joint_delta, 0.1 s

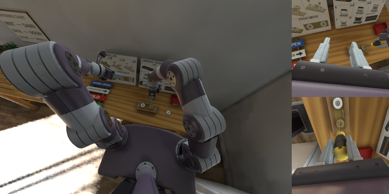R joints -34 33 19 92 0 37 121, 408 48 225, -1 -1 -100, 100 6 -1, 31. L joints 37 -5 21 119 63 41 70, 418 298 408, 61 -27 -74, -41 -91 0, 50. Torso joints 776. Base. Camera 8 15 877, 51 10 -86, 20 -98 0

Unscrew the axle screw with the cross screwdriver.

R500506503497498495397491 B500500500
